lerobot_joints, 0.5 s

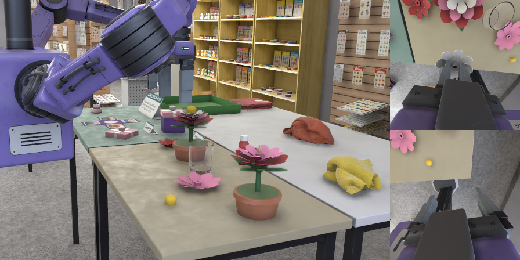R joints 152 67 61 126 -10 -126 101, 346 -247 341, 0 0 -100, 0 -100 0, 94. L joints 149 33 26 88 -15 -91 36, 538 295 287, 0 0 -100, -19 -98 0, 22. Torso joints 833. Base. Camera -120 -1131 486, 50 84 -22, 86 -50 2
{"right_j1.pos": 152.5, "right_j2.pos": 67.5, "right_j3.pos": 60.7, "right_j4.pos": 126.5, "right_j5.pos": -10.5, "right_j6.pos": -126.0, "right_j7.pos": 100.9, "right_grip.pos": 100, "left_j1.pos": 148.8, "left_j2.pos": 33.3, "left_j3.pos": 25.6, "left_j4.pos": 88.2, "left_j5.pos": -14.8, "left_j6.pos": -90.6, "left_j7.pos": 36.3, "left_grip.pos": 23, "t1.pos": 833.0, "forward.pos": 0.0, "left.pos": 0.0, "turn_left.pos": 0.0}

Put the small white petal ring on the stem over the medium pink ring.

{"right_j1.pos": 152.8, "right_j2.pos": 67.8, "right_j3.pos": 60.6, "right_j4.pos": 126.7, "right_j5.pos": -10.2, "right_j6.pos": -126.3, "right_j7.pos": 101.1, "right_grip.pos": 100, "left_j1.pos": 148.6, "left_j2.pos": 33.1, "left_j3.pos": 25.7, "left_j4.pos": 88.1, "left_j5.pos": -14.8, "left_j6.pos": -90.5, "left_j7.pos": 36.3, "left_grip.pos": 20, "t1.pos": 833.0, "forward.pos": 0.0, "left.pos": 0.0, "turn_left.pos": -7.9}
